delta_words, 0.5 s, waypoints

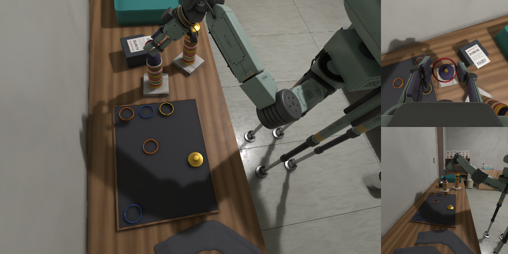R -73 578 577, -65 76 6, 15 5 99, 58. Base. Camera 841, 9 91 41, 100 -9 0

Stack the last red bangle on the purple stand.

R left 2 down 8 away 4 tipaway 0 close 2 B500500500
